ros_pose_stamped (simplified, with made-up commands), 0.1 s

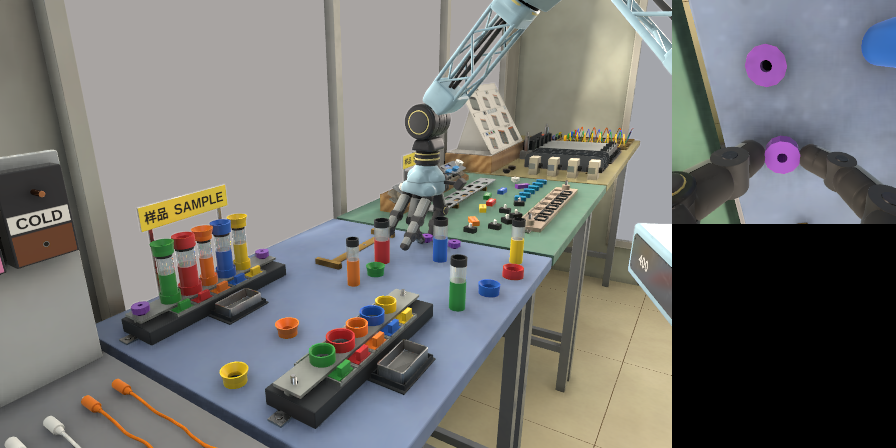R 508 -496 27, 0 0 -100, 54 84 0, 26, tips 0 -27 176, 30 120 161, 0 22 178, -30 125 157. Base. Camera 428 648 426, 25 -92 -31, -97 -25 -4
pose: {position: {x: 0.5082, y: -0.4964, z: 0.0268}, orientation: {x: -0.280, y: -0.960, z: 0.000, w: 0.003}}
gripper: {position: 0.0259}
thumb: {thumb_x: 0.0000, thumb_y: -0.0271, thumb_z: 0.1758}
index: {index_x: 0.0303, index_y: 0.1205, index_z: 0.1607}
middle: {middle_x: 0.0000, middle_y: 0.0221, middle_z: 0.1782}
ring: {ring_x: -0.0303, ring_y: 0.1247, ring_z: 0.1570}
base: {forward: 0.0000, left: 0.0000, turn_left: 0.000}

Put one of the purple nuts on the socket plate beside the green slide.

pose: {position: {x: 0.5085, y: -0.4960, z: 0.0680}, orientation: {x: -0.280, y: -0.960, z: 0.000, w: 0.002}}
gripper: {position: 0.0085}
thumb: {thumb_x: 0.0000, thumb_y: -0.0100, thumb_z: 0.1692}
index: {index_x: 0.0303, index_y: 0.1153, index_z: 0.1649}
middle: {middle_x: 0.0000, middle_y: -0.0044, middle_z: 0.1662}
ring: {ring_x: -0.0303, ring_y: 0.1163, ring_z: 0.1639}
base: {forward: 0.0001, left: 0.0000, turn_left: 0.000}
